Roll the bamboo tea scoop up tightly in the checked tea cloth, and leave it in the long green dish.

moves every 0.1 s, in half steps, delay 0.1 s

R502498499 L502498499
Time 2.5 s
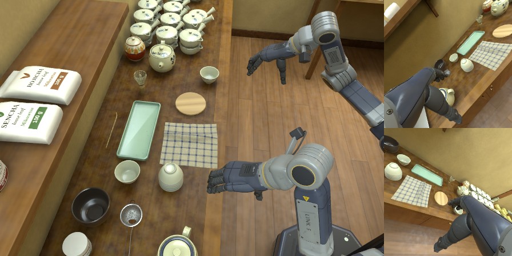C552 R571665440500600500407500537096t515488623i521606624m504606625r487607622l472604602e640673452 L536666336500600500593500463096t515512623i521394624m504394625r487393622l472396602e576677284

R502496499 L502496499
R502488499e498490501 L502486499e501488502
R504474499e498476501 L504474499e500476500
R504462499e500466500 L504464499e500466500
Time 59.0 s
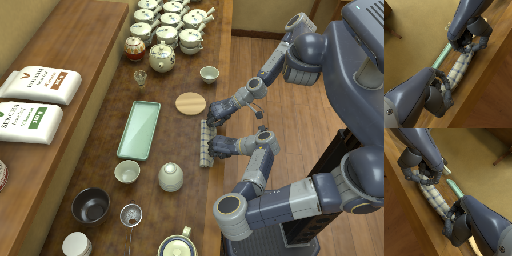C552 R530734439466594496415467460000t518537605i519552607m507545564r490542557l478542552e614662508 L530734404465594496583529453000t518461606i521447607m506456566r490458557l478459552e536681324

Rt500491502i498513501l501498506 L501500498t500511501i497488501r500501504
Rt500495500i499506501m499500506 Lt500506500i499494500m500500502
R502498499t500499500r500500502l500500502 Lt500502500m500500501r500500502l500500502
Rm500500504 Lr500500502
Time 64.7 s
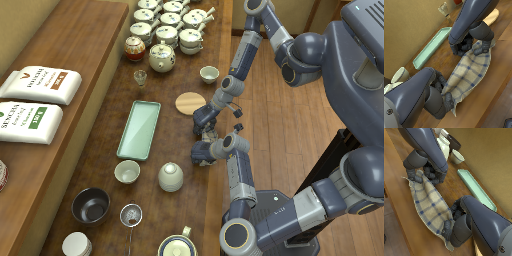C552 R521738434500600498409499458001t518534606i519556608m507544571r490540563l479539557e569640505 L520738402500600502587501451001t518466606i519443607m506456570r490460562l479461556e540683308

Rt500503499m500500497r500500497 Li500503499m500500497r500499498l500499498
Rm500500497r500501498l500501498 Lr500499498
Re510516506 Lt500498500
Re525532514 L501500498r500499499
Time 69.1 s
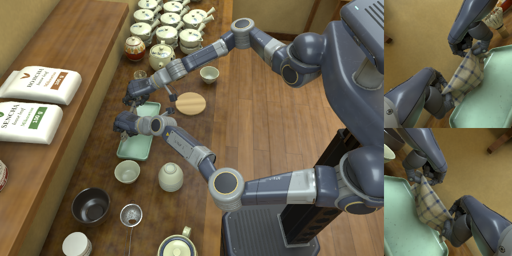C552 R448717450458591503415461464000t518535606i519556608m507544566r490542559l479541553e557664499 L445717418458591507574539445000t518465606i519444608m506456566r490459559l478460554e532671337

hold
R504498499
hold
R506496498 L505496496
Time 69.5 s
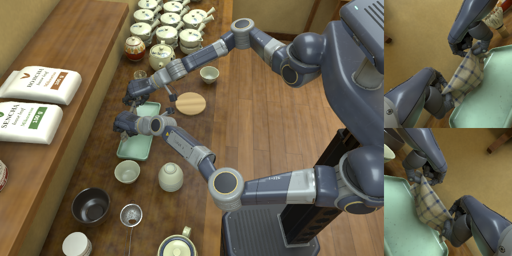C552 R448717450458590503415461464000t518535606i519556608m507544566r490542559l479541553e558664499 L445717418458591507574539445000t518465606i519444608m506456566r490459559l478460554e532671337

hold
hold
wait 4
R502524499 L501522498e501504512
R501546502 L502546499
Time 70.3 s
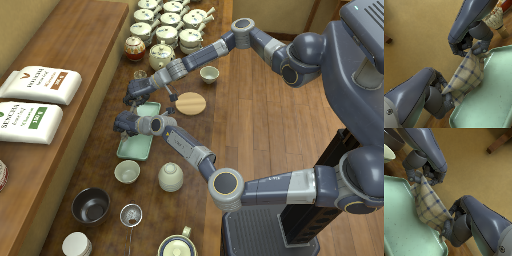C552 R449717450458590503415461464000t518535606i519556608m507544566r490542559l479541553e558664500 L445717418458591507574539446000t518465606i519444608m506456566r490459559l478460554e532671337

R508548500 L508548500
R516538498 L516538498
R524530496 L523530494
R528526495500500500500 L527526493
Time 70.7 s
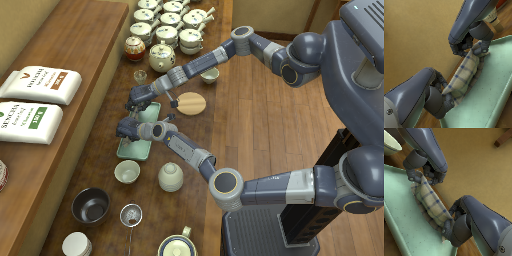C552 R450727451458591503415461464000t518535606i519556608m507544566r490542559l479541553e560673498 L446727419458591507574539446000t518465606i519444608m506456566r490459559l478460554e534675338

R526524495498500494500 L527526493498500494500
R522522496499500488500 L524524496498500486500
R518516497499500480500 L515516496498500478500
R514508496497498472500 L511508495497500472500
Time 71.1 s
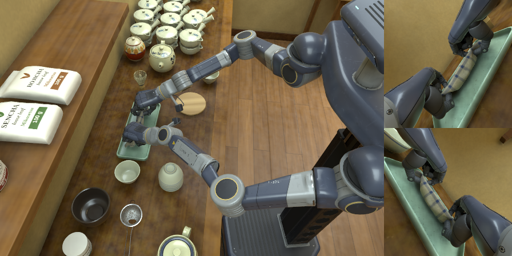C552 R455733450462592502413465465000t518535606i519556608m507544566r490542559l479541553e562676499 L451733418463593507576535445000t519465606i519444608m506456566r490459559l478460554e535678337

R510502499495500468500 L512502497496500470500
R508500500496502470500i501497499e441398475 L512500497497500472500
R504498499499500482500t499500500i500501500m500500502r500500502l501500501e463442479 L506500498499502482500t499501500i500499500m500500502r500500501l500500501e499488527
R498494499t499493501i499510500r500499505l500500503 Lt499508501i499490500m500499504r500502503l501501504
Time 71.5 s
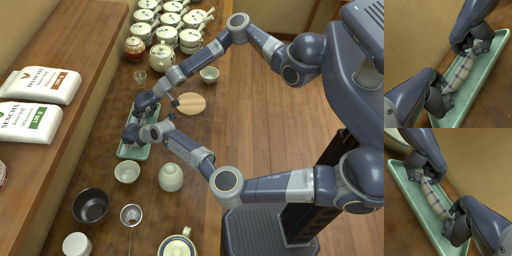C552 R458735450483599499407484466000t518535606i519556608m507544566r490542559l479541553e551655496 L454735417483599504582516445000t519465606i519444608m506456566r490459559l478460554e534675341

R498496499t498489500i498515500m500499507r500499504l500500504 L498494499500500500500t498512501i498485500m500501507r500503504l500500503
R499498496t499490500i498514499m499500506r500500502 L500500500i498486500r500502504l500500503
R497498497t500493501i499508500m499500506r500500502 L498498501t499507500i499492500m500501504r500500502l500500502
R495498497t500497500r500500502l500499501 L498498499m500500502r500500502
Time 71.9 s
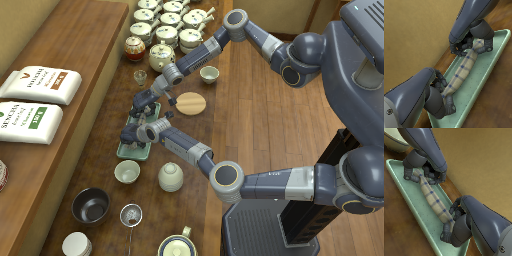C552 R457735450486599499407486465016t517525607i517569608m506543572r490541563l478541557e550653495 L453735418487599504582513445017t517475607i517431608m506456572r490461563l478460557e534673344

Rm500500501 Lr500499501
Rr500500502l500499501 Lr500499501l500500501
Lr500499501
Rl500500501
